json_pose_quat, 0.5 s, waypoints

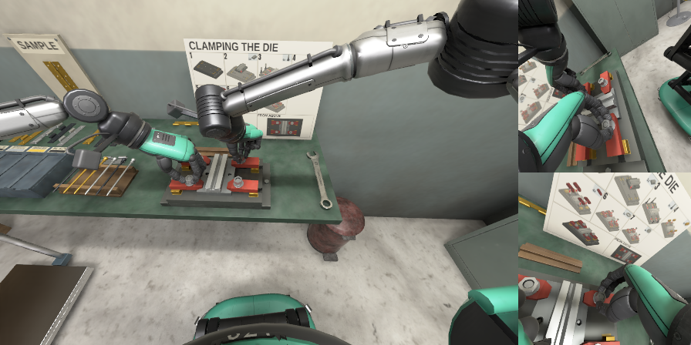R 498 7 83, 0 0 -100, 89 -46 -1, 12, tips 14 32 124, 23 61 125, 6 58 125, -10 43 56, -22 42 51. L 429 141 82, 0 1 -100, -13 99 1, 11, tips 15 -33 124, 24 -58 124, 6 -61 125, -10 -43 56, -22 -41 51. Base. Camera 143 -8 427, 64 -7 -76, -9 -100 1
{"right": {"position": [0.498, 0.007, 0.083], "rotation": [0.003, -0.854, -0.520, 0.000], "gripper": 0.012, "thumb": [0.014, 0.032, 0.124], "index": [0.023, 0.061, 0.125], "middle": [0.006, 0.058, 0.125], "ring": [-0.010, 0.043, 0.056], "little": [-0.022, 0.042, 0.051]}, "left": {"position": [0.429, 0.141, 0.082], "rotation": [0.001, -0.063, 0.998, 0.004], "gripper": 0.011, "thumb": [0.015, -0.033, 0.124], "index": [0.024, -0.058, 0.124], "middle": [0.006, -0.061, 0.125], "ring": [-0.010, -0.043, 0.056], "little": [-0.022, -0.041, 0.051]}, "base": [0.000, 0.000, 0.000]}

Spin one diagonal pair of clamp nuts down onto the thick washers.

{"right": {"position": [0.498, 0.009, 0.083], "rotation": [0.002, -0.983, -0.186, 0.001], "gripper": 0.000, "thumb": [0.017, 0.036, 0.123], "index": [0.024, 0.059, 0.125], "ring": [-0.010, 0.041, 0.061], "little": [-0.021, 0.040, 0.054]}, "left": {"position": [0.429, 0.140, 0.083], "rotation": [0.003, 0.284, 0.959, -0.002], "gripper": 0.000, "thumb": [0.014, -0.042, 0.121], "index": [0.023, -0.057, 0.124], "middle": [0.006, -0.055, 0.123], "ring": [-0.011, -0.043, 0.056], "little": [-0.021, -0.041, 0.051]}}
